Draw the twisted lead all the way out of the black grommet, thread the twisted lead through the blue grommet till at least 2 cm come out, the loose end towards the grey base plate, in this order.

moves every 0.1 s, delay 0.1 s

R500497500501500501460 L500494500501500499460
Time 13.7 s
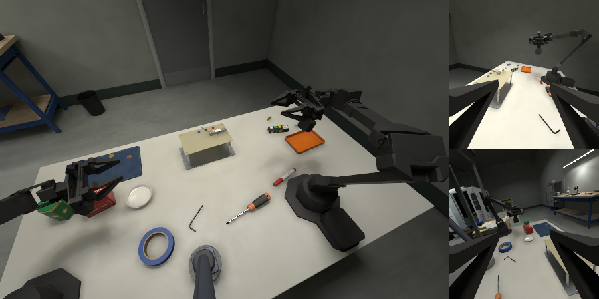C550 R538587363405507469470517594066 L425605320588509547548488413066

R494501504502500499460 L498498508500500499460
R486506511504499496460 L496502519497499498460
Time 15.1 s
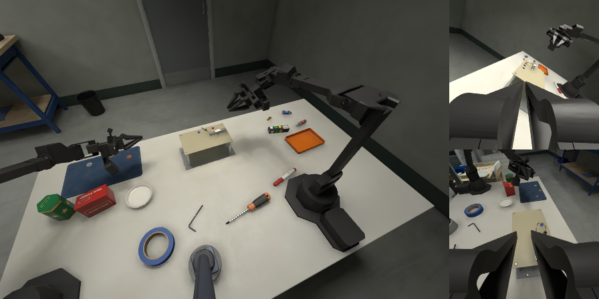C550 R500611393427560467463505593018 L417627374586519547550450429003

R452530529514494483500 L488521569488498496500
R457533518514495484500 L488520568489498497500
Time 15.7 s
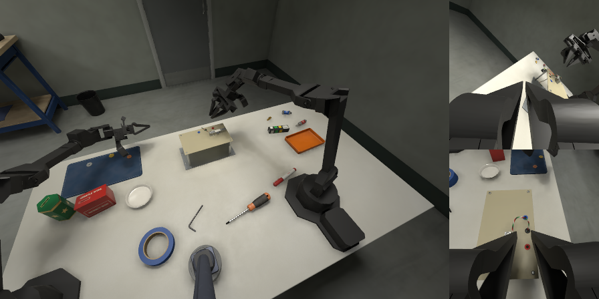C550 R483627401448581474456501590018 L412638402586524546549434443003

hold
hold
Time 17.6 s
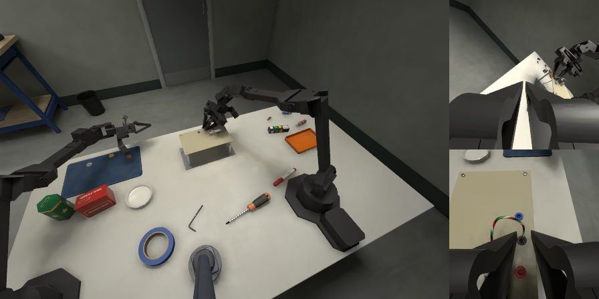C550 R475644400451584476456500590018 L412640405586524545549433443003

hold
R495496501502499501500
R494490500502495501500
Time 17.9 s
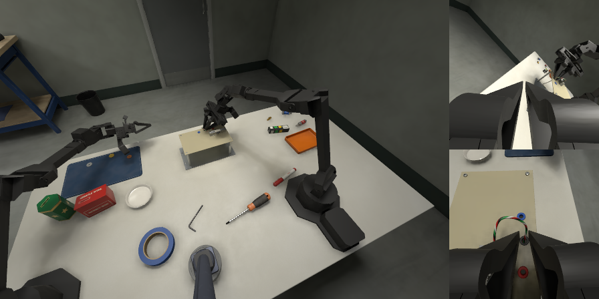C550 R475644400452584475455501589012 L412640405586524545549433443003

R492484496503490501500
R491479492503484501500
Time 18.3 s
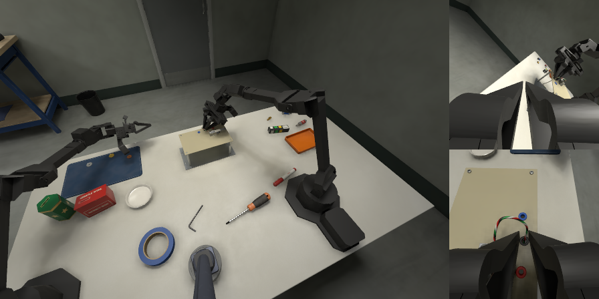C550 R475644400456585472447501585010 L412640405586524545549433443003

R491473475503476501500
R494482476503477500500
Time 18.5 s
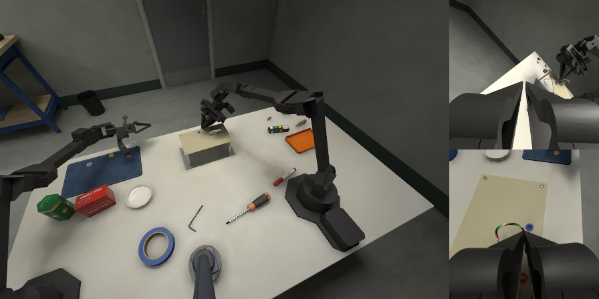C550 R473639396459585467437500578000 L412640405586524545549433443003

R496487477503477500500
R496489477502479500500
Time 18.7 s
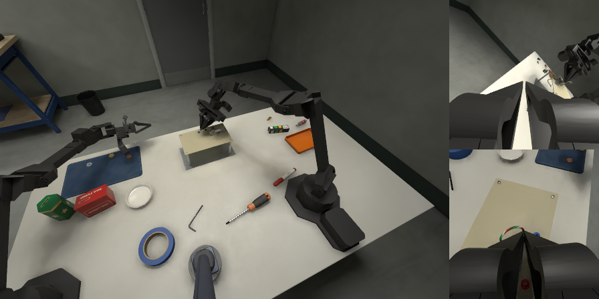C550 R473637392464586464428499569000 L412640405586524545549433443003

R497490481502481500500
R497491485502486500500
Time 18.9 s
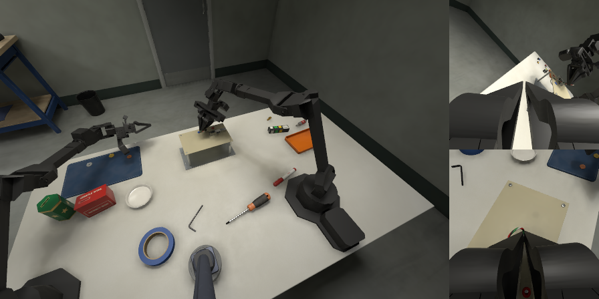C550 R473637389469586460421500561000 L412640405586524545549433443003

R497492490501490501518
hold
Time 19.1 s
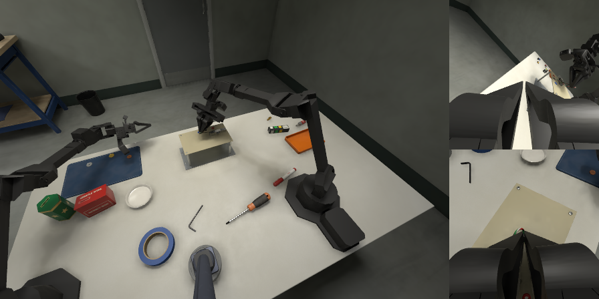C550 R473637387472587459417500556000 L412640405586524545549433443003

hold
hold
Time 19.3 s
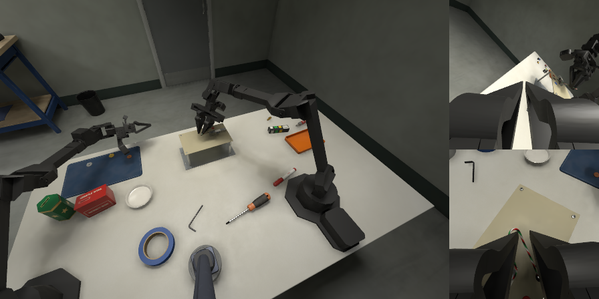C550 R473637386474587458415500553018 L412640405586524545549433443003

R498482500502499503500
R500464502503500504500
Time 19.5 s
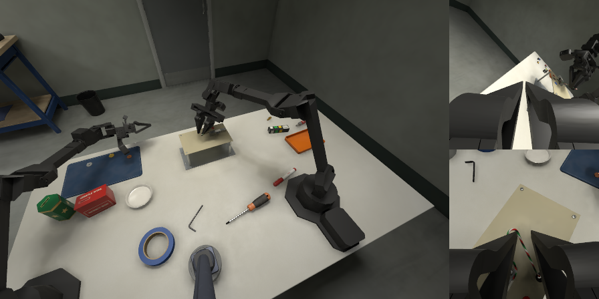C550 R473637386474587458415500552018 L412640405586524545549433443003

R506459510502500505500
R513467523499500505500
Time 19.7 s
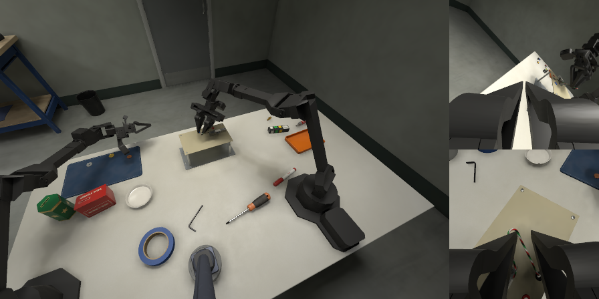C550 R473636386475587457415500552018 L412640405586524545549433443003

R516483531496500505500
R516504533495500505500
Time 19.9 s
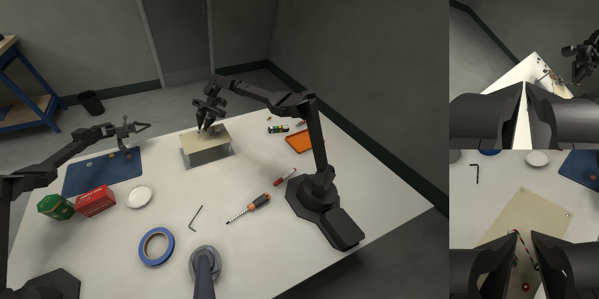C550 R475631389474586456415500552018 L412640405586524545549433443003

R512521527494501504500
R507523519
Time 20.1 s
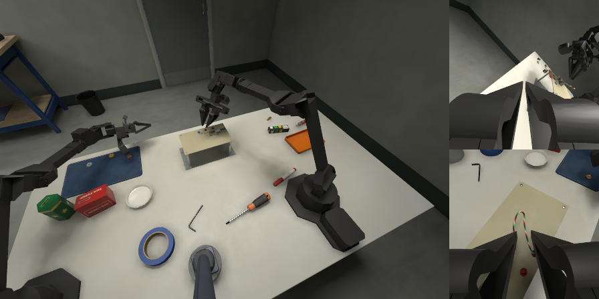C550 R478633394472584454414500552018 L412640405586524545549433443003

R503516511
hold
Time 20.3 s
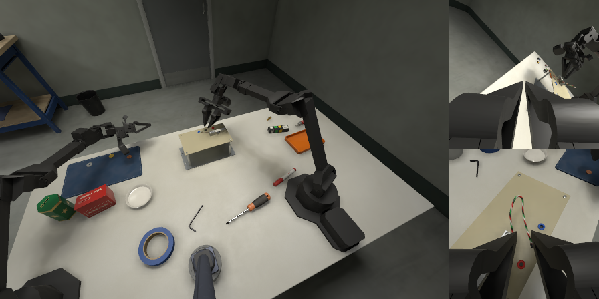C550 R479636397471583452415500552018 L412640405586524545549433443003

hold
hold
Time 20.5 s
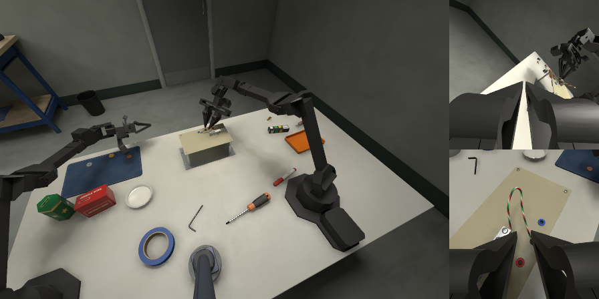C550 R479639398471582452415500552018 L412640405586524545549433443003

hold
hold
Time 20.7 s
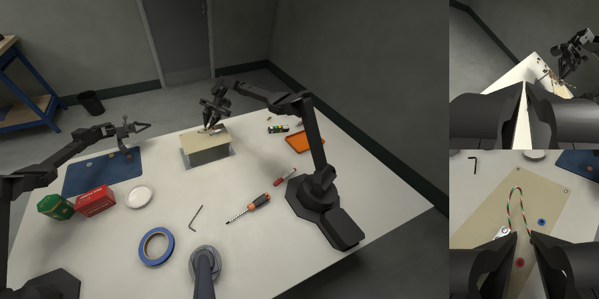C550 R479639398471582452415500552018 L412640405586524545549433443003

hold
hold
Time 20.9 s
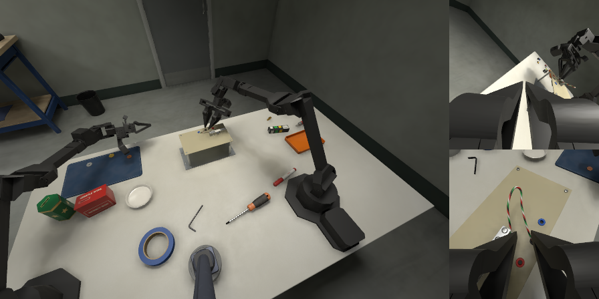C550 R479639398471582452415500552018 L412640405586524545549433443003

R497499499499500502500
R495501498
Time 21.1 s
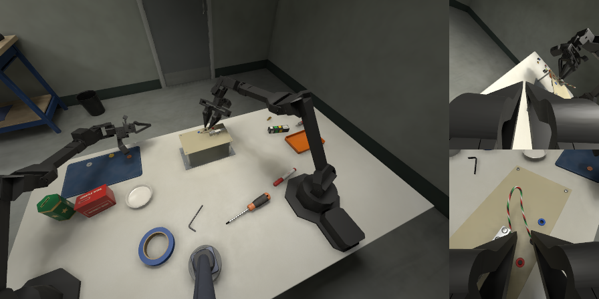C550 R479639398471582452415500552018 L412640405586524545549433443003

R493504498
R491505497
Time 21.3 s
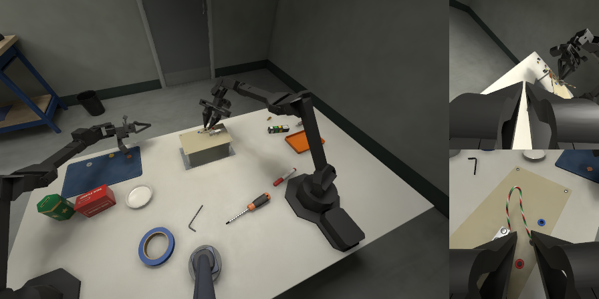C550 R479640398470582451415500552018 L412640405586524545549433443003

R491505496
R492503497
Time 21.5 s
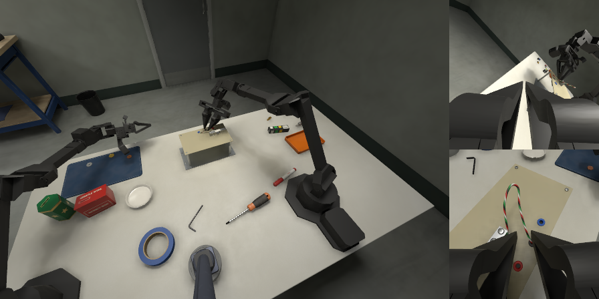C550 R478641397470582451415501553018 L412640405586524545549433443003

hold
hold
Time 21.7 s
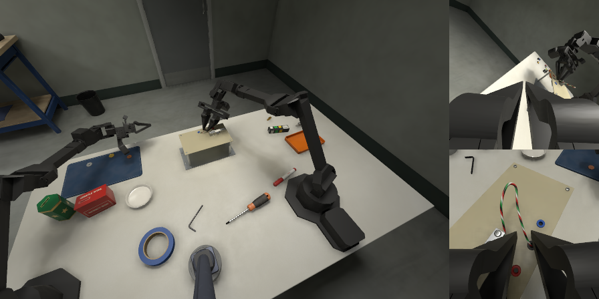C550 R477642397470582451415501552018 L412640405586524545549433443003

R496496499
R496495499501500501482
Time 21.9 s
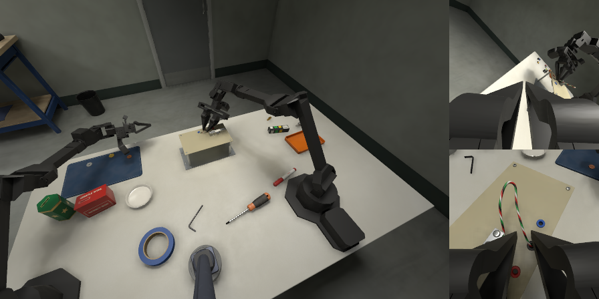C550 R477643397470582451415501553018 L412640405586524545549433443003

hold
hold
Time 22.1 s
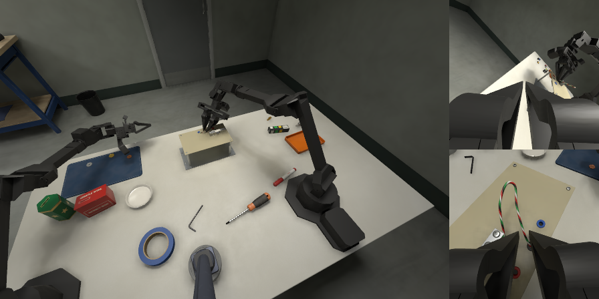C550 R477643397470582450415501552008 L412640405586524545549433443003

hold
R497495500501500502500
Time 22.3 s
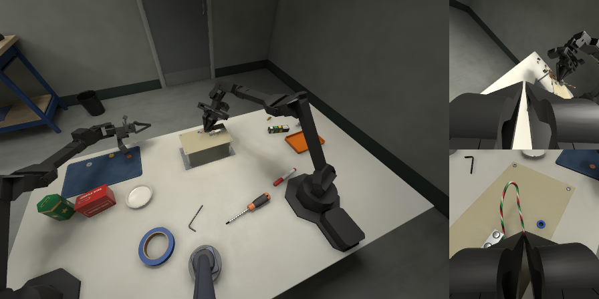C550 R477643397470582450415501552000 L412640405586524545549433443003

hold
R497492500
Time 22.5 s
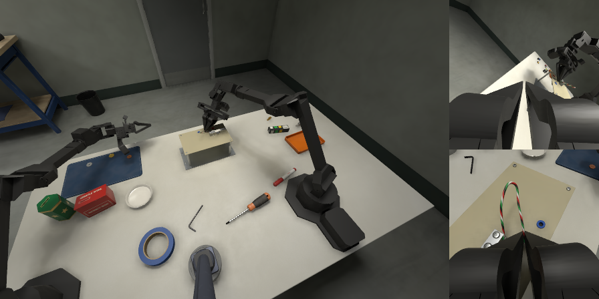C550 R477643397470582450415501553000 L412640405586524545549433443003

R495477498503500504500
R492462496505500505500
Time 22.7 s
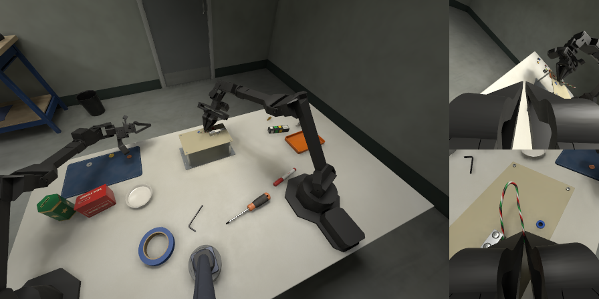C550 R476643397470582451415501553000 L412640405586524545549433443003

R491451494507500505500
R491442493510501505500
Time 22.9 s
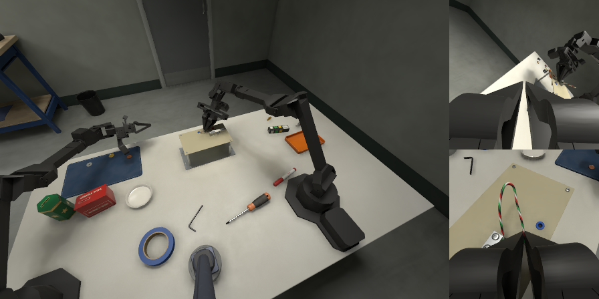C550 R476642396470582451415501553000 L412640405586524545549433443003

R493438494514502504500
R493439496518504503500
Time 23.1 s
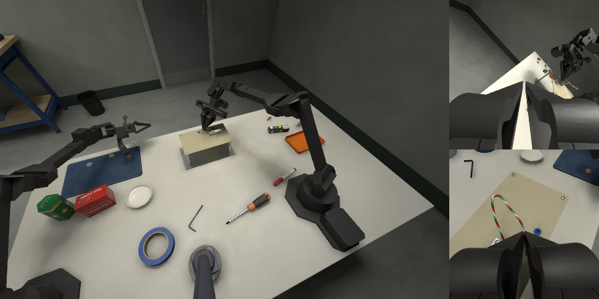C550 R475638395470583453416500554000 L412640405586524545549433443003

R491448495521505501500
R487457495523507500500
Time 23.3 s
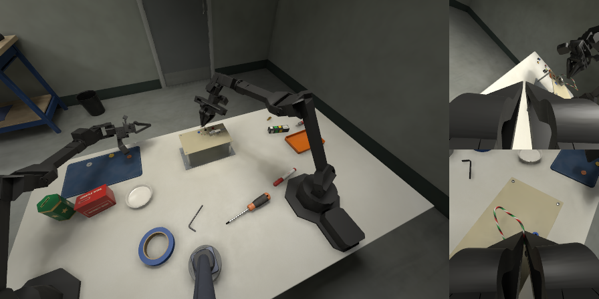C550 R474633395471587460417497555000 L412640405586524545549433443003

R480462494525507500500
R476465493526507501500
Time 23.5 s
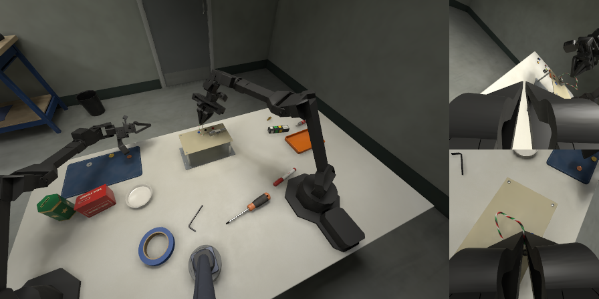C550 R473631395472590468418495557000 L412640405586524545549433443003

R476470493525507501500
R479474493523506501500
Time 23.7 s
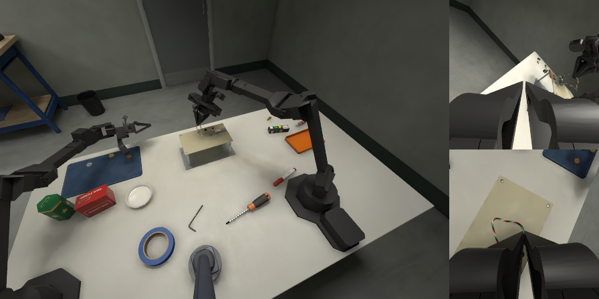C550 R469630394474595482421490560000 L412640405586524545549433443003

R485477494517504502500
R492479495
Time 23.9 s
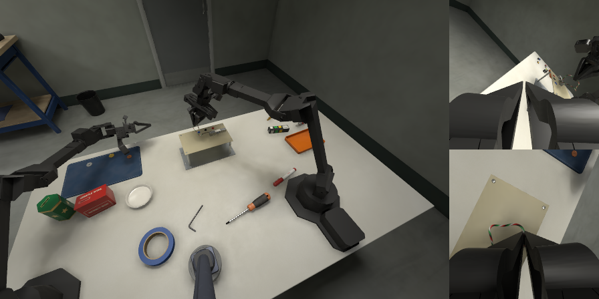C550 R466630393476597493422486561000 L412640405586524545549433443003

R497479496
hold
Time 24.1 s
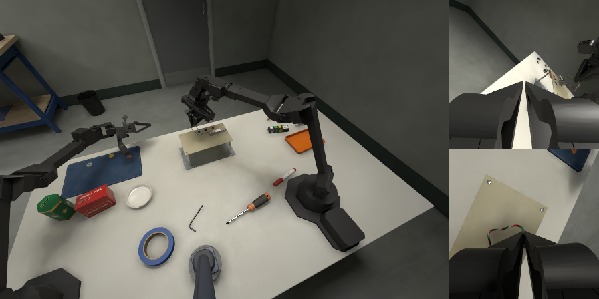C550 R465631392477597497423483561000 L412640405586524545549433443003

hold
hold
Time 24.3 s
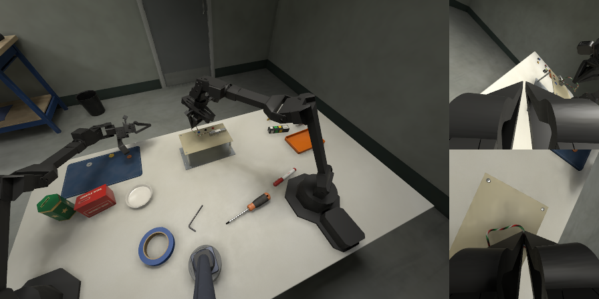C550 R465632392477597498423483561000 L412640405586524545549433443003

R500475498505501507500
R500476499507502509500
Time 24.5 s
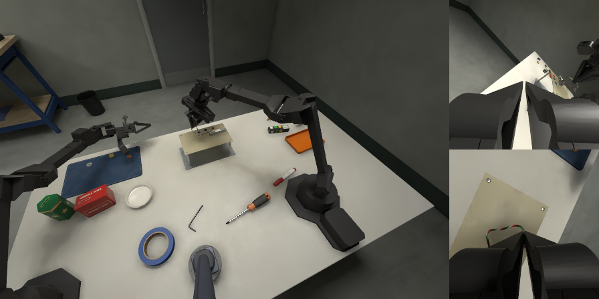C550 R465632392477597498423483561000 L412640405586524545549433443003

R500479500510504513500
R501481500512505515500
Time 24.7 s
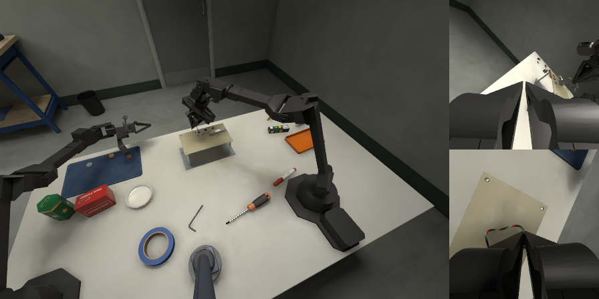C550 R465632392475597500424480562000 L412640405586524545549433443003

R502482500513506517500
R502482499513506516500
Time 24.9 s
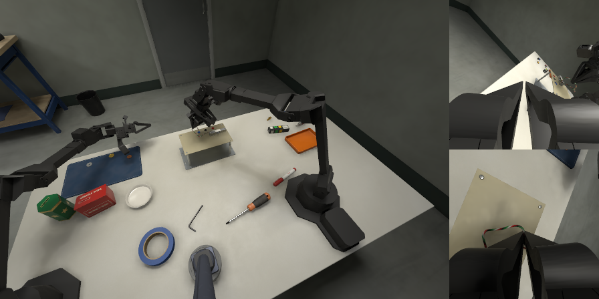C550 R465633392470595506427473563000 L412640405586524545549433443003

R502481499511505514500
R501480498509503511500
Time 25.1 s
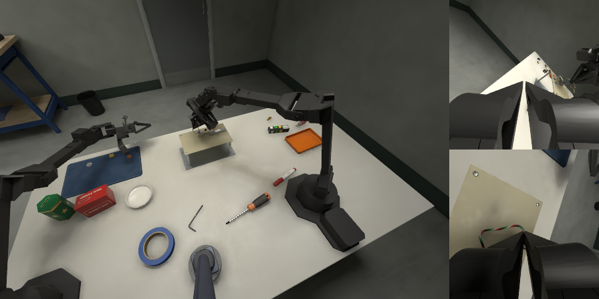C550 R466634393464592513431465564000 L412640405586524545549433443003

R501478498506502509500
hold
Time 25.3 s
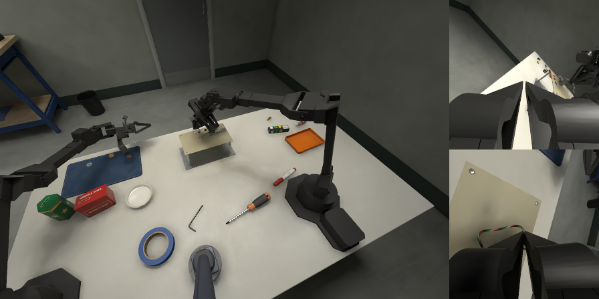C550 R466635392461591516434460563000 L412640405586524545549433443003

hold
hold
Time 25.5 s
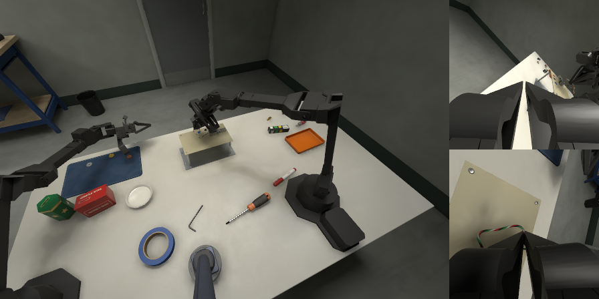C550 R466635392460590517434459564000 L412640405586524545549433443003

R499477499
hold
R498481500
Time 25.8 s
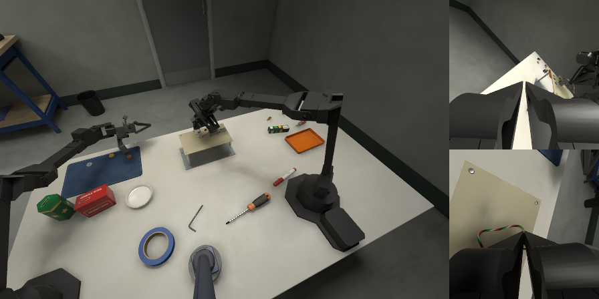C550 R466635392460590517435459564000 L412640405586524545549433443003

R496486501
R492490503
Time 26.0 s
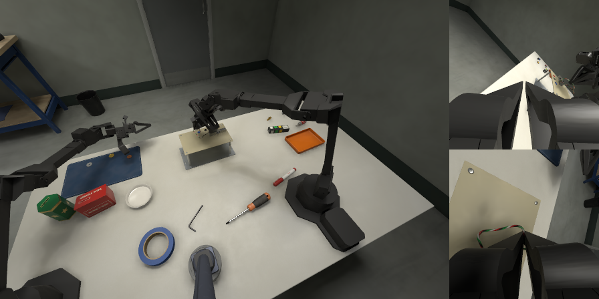C550 R466635392460590517435458564000 L412640405586524545549433443003

R489493505
R489495505
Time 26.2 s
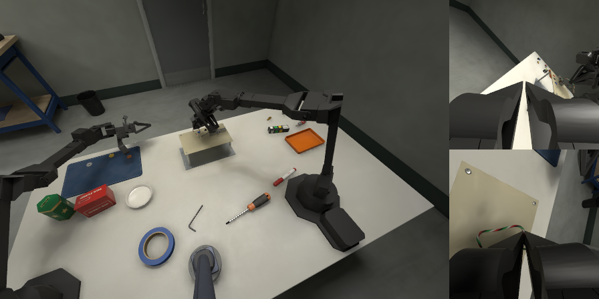C550 R465634393459589518435457563000 L412640405586524545549433443003

R489496505
hold
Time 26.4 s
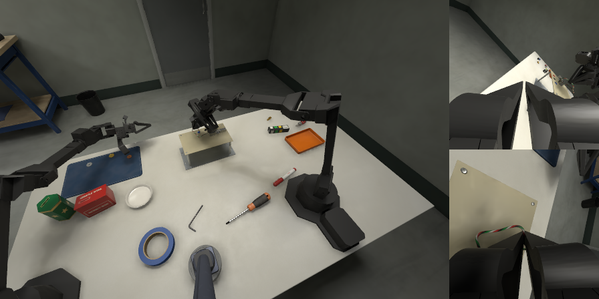C550 R464635393458589518436457563000 L412640405586524545549433443003

hold
hold
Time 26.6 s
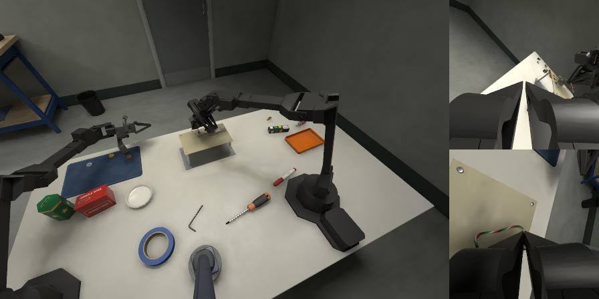C550 R464636394458589518436457563000 L412640405586524545549433443003

hold
R494490502
R492490502
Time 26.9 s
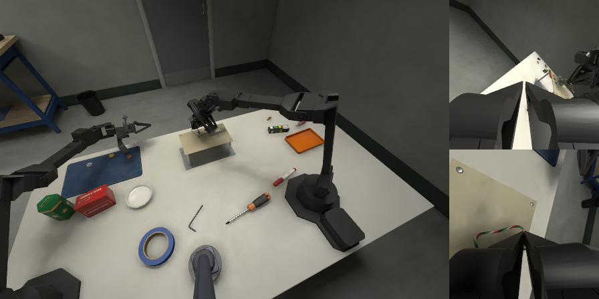C550 R464636394458589518436457563000 L412640405586524545549433443003

hold
R493492501
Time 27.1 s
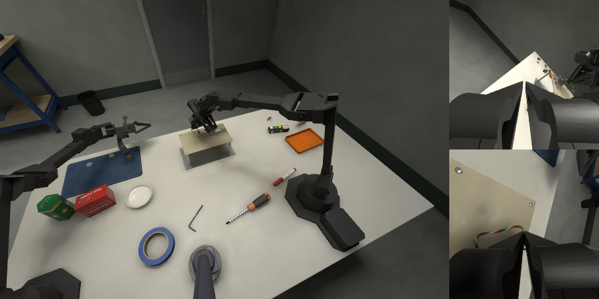C550 R464635394458589518436457563000 L412640405586524545549433443003

R494492501
hold
